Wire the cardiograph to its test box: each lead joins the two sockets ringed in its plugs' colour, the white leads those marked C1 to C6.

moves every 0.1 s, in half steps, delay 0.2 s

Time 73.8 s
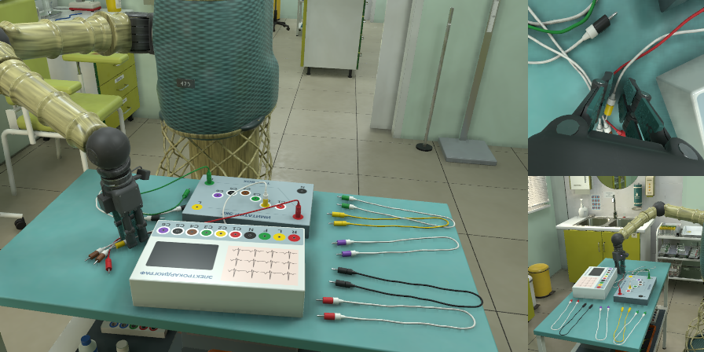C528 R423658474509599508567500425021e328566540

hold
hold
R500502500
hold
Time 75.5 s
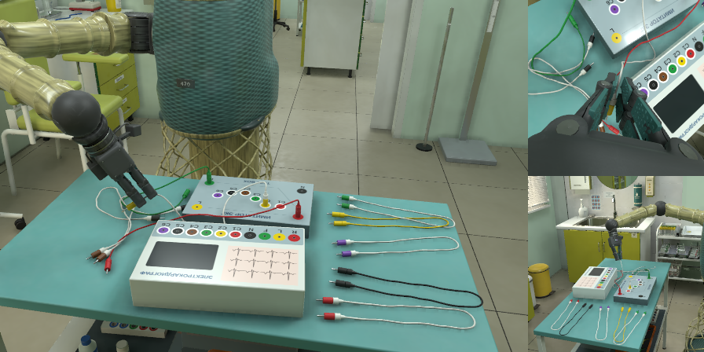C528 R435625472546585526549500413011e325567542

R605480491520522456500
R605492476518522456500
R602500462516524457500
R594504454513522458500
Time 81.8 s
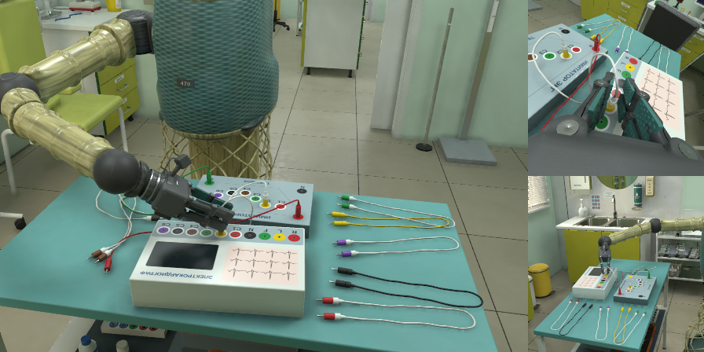C528 R476633457584553515518500402019e343595533

R494490500
R484480498
R474466496499500502500
R470458494498502504500
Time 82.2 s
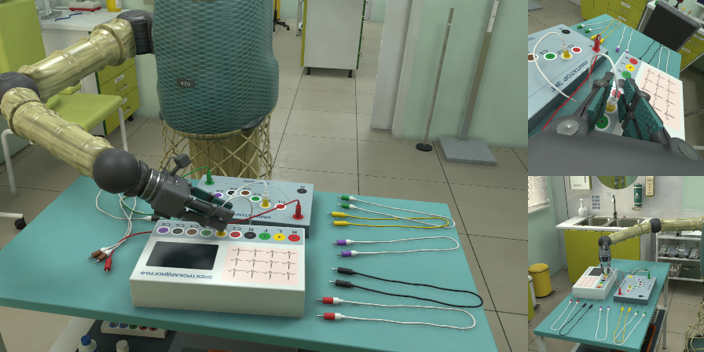C528 R475632457584553515518500402019e342594533

R476460496499508508500
R482470501498514514500
R490474504498522525500
R493476508500530532500
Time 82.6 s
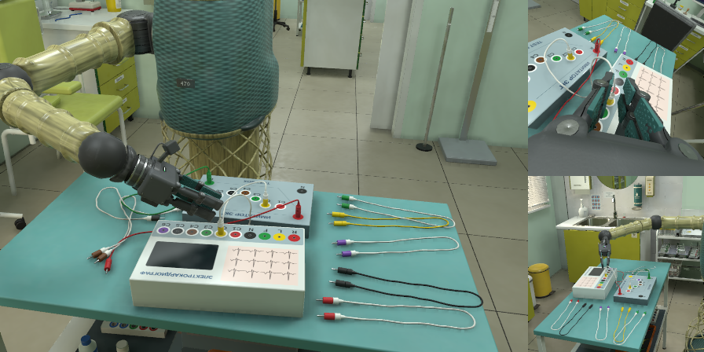C528 R468623456581558510512500401019e337584535

R493476512501536539500e501382507
R489480515501538544500e513378510
R485488520505540545500e533366509
R481492525510542545500e551358512
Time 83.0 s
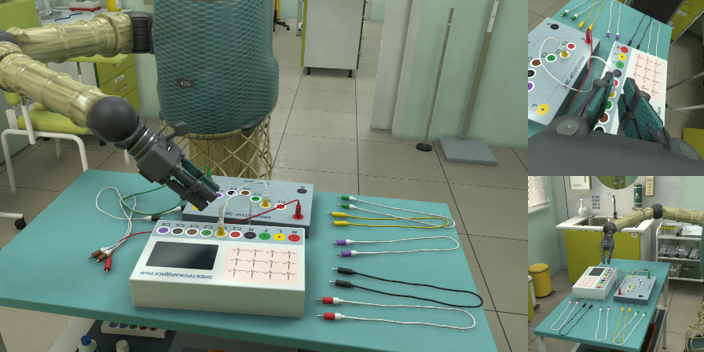C528 R467619458566575495491501400019e337560536

R481498531513542542500e564370513
R477500534517542542500
R477502536519544538500
R478502538519548534509
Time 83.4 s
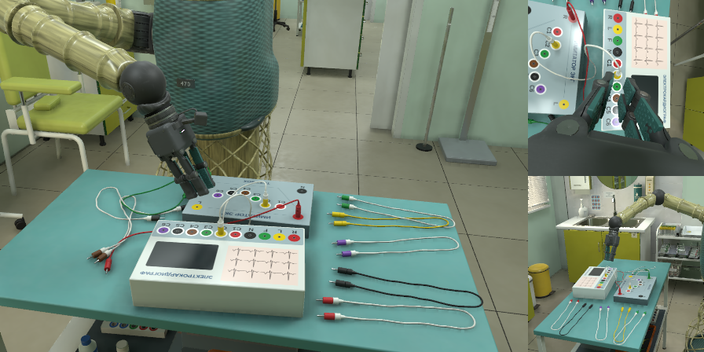C528 R463617464535592485461500408019e349532539

R475502544520552525500
R474504548517556518500
R473506550513560512500
R475508550508560506500
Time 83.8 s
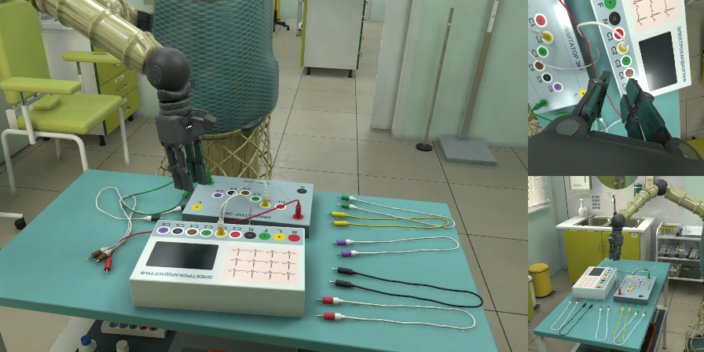C528 R457618472510599490430500429028e359518543

R476506548506560502500
R474508548504560502500
R475512546504560502500e515452528
R477518545504562502500
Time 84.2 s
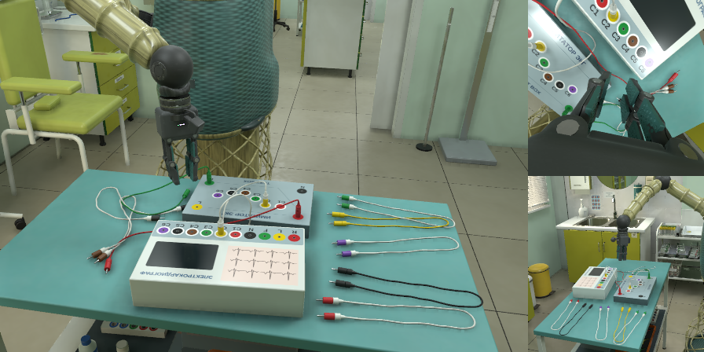C528 R452619483503600493406500467028e361508548

R481524540504562502500
R482530534504560500500
R482538529504560500500
R484544528504560500500
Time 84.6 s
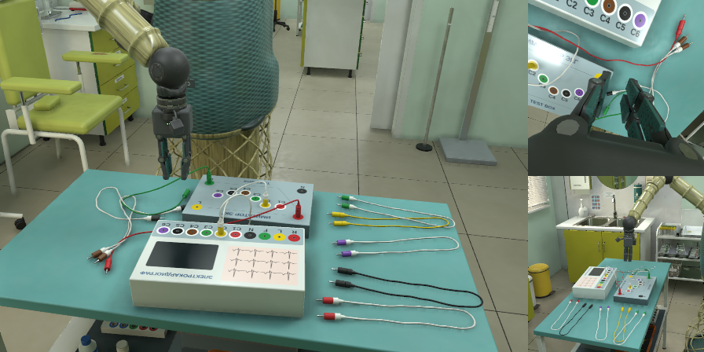C528 R447624492499600495401500512028e366500553

R489546526503560499500
R488546523503560499500e540486503
R488546525503558499500
R489544521501554498500
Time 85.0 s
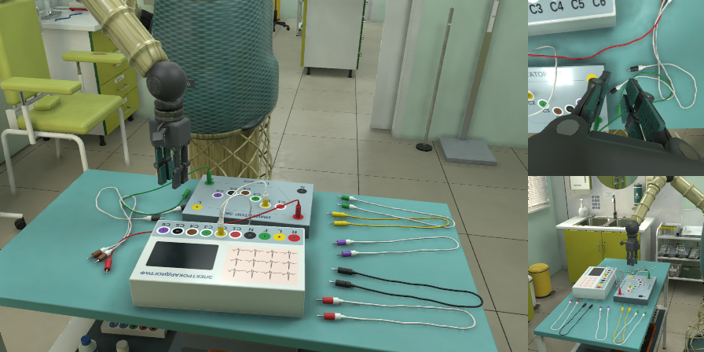C528 R444634498499600498416500555028e373497553

R491536518501546498500
R491528516503538499500
R494520510501526498500
R495514507500516500500
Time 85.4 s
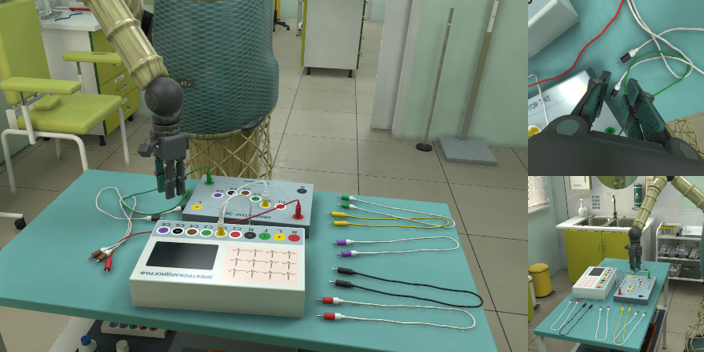C528 R442642502500600500442500582028e380495553

R498506504500508500500
hold
hold
R503510503498500506490
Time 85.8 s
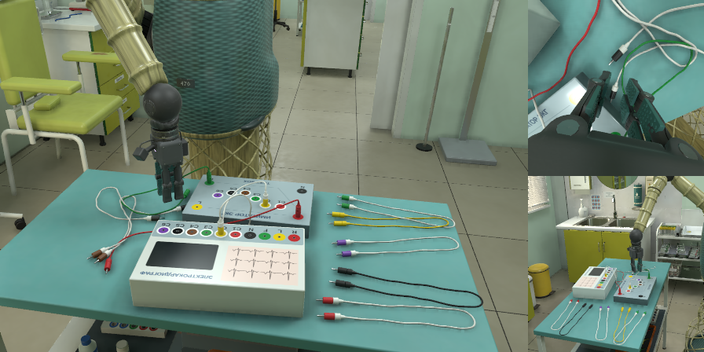C528 R441645504500600500452500588028e381495553

R506522507494500510500
R507532509493498512500
R503536508493498512500
R500536504494500508500e551512491
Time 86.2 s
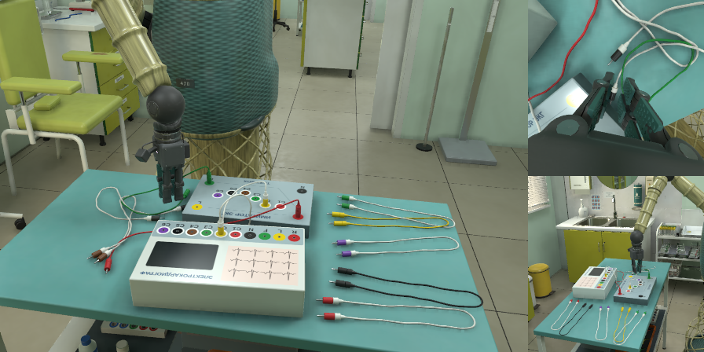C528 R442649505494600497452500587018e392494553

R500530500498500506500e513520484
R498526499e501520483
R498520499e505514489
R500512500e504506495
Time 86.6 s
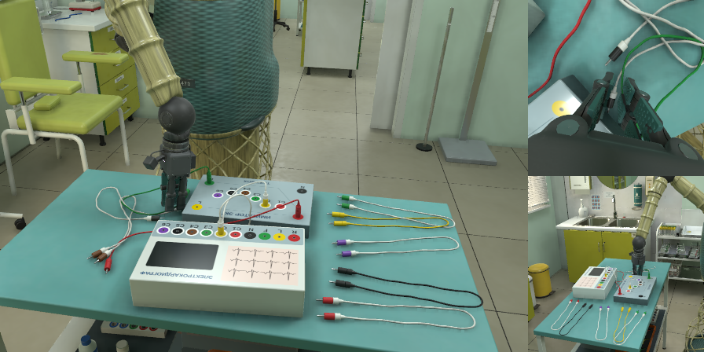C528 R441656505489599494451500587018e398498551

Re503502499
R500506500500500500482
hold
hold
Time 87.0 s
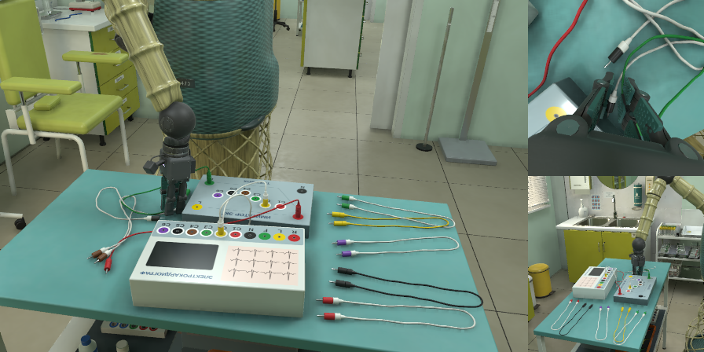C528 R441657505489599495451500587018e398498550

hold
hold
hold
Re492506494
R502506501e467516486
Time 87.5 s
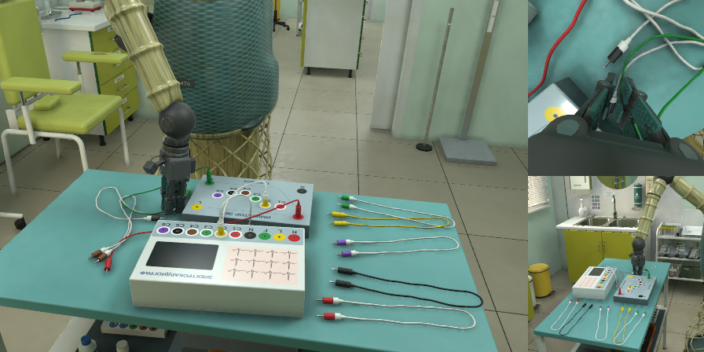C528 R441657505489599495451499587012e398499550

Re449524481
Re441530480
Re437536479
Re436540478
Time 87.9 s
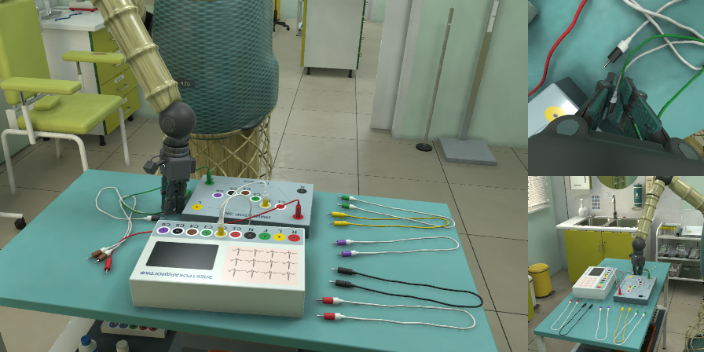C528 R441657505489599495451499587012e387503547

R503506499e436544478
Re433548479
Re433552479
R502504501e436554482
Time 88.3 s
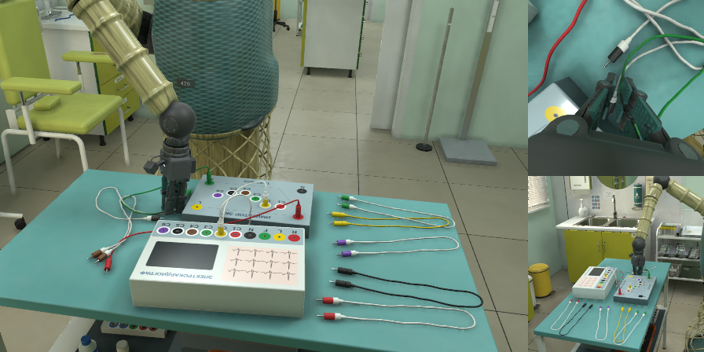C528 R441657505489599495451499587012e373512542

R502496501e452536491
R503484499498500499500e475508503
R501464492497498501500
R501444483496496505500
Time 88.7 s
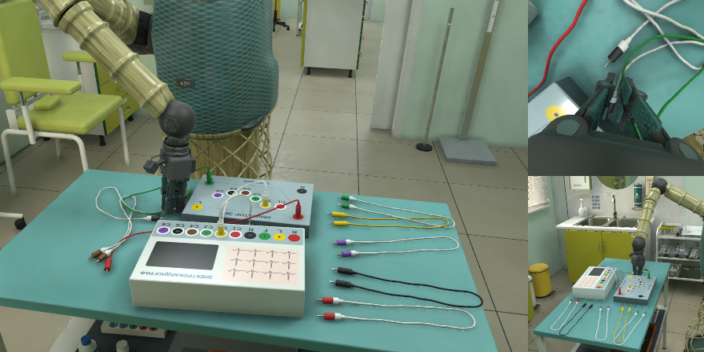C528 R441656505489599494451500587012e364519541

R502436475494490510500
R504436469489484515500
R518448473485478522500
R533458479480474528500
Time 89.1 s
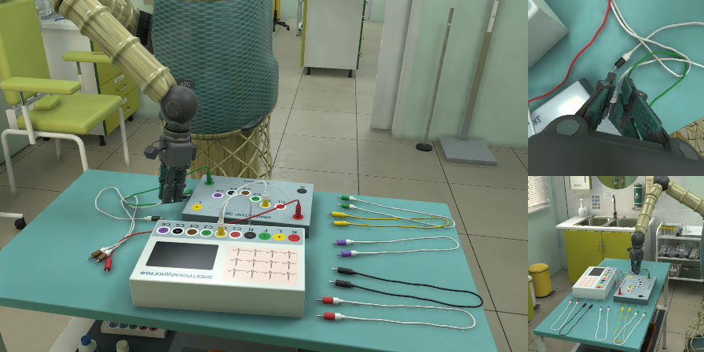C528 R442643500483598488445500583012e366511545

R545466484474468532500e609458512
R552468484469464533500e611464515
R555468488464462531500e616462522
R555468492462460530500e609470525
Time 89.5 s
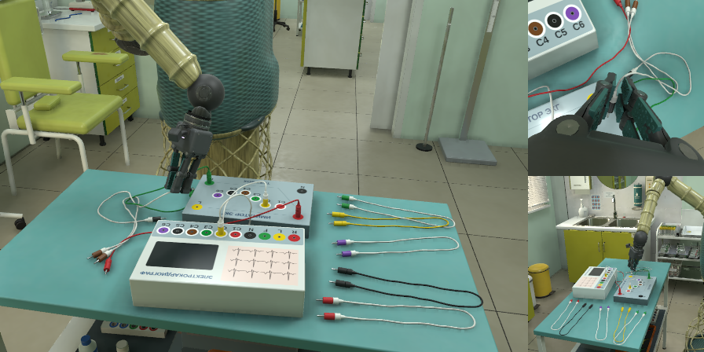C528 R450635496467588465427500569012e388502548

R557474504461460527500e571498505
R557482515458462524500e536530480
R552488526457462519500e519550465
R554492537458462517500e514564456
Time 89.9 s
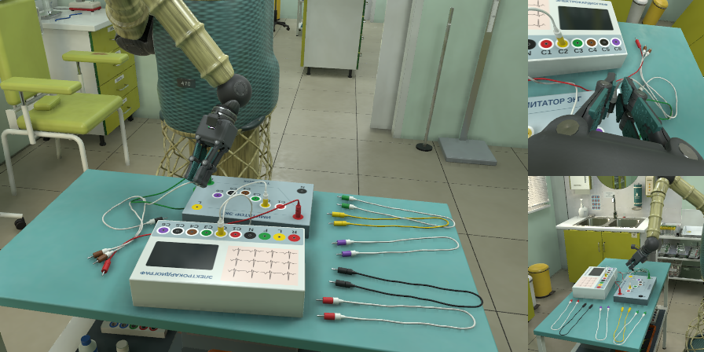C528 R463629496466565432411500545012e404501549

R551494540461468512500e512570455
R543500537467472508500e509570458
R538508535476480505500e509570463
R534518533484488502500e513572464
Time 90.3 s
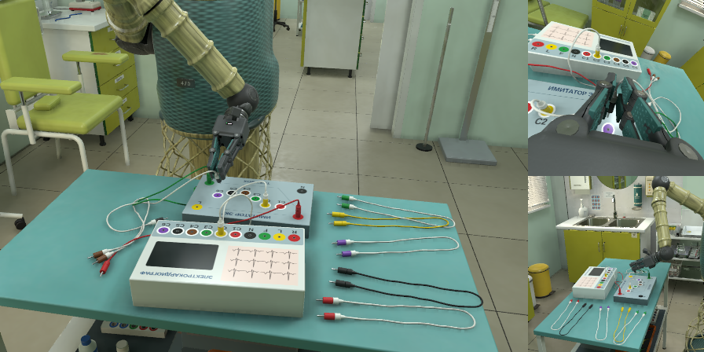C528 R473628504480541411402500521012e406515540

R527524524491494501500e510566470
R514526512e502554475
R504518506e497532486
Re498512495
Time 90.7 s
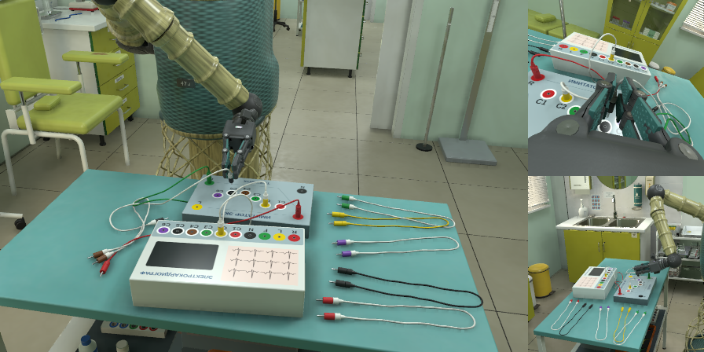C528 R479633509485533407401500516012e408528533

hold
hold
hold
hold
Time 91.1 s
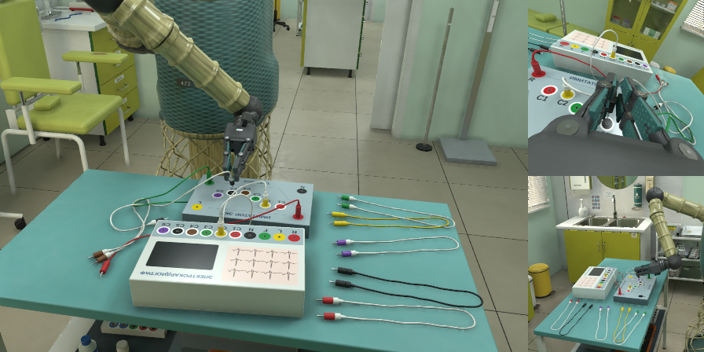C528 R479633510485533407401500516012e408530533

R500500500
hold
hold
hold
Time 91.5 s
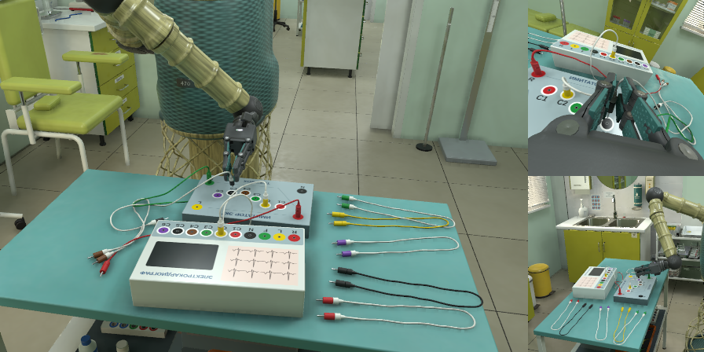C528 R479633510485534407401500516012e408530533

R498506504
R495514507
R496518505
R499516502
R500512500
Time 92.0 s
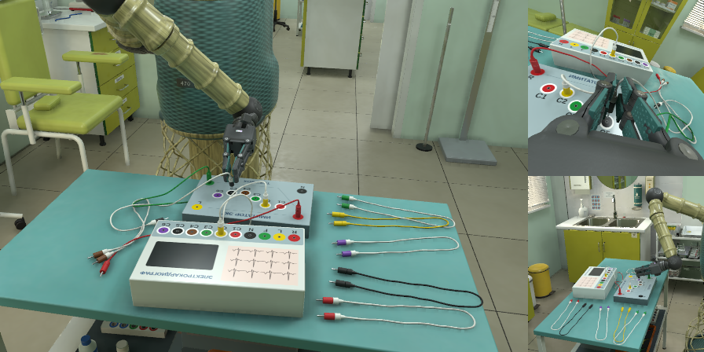C528 R478635510485533407401500516012e408531532

R500510500
R499508497e494516493
R499506497e485524489
R499506497e481528488
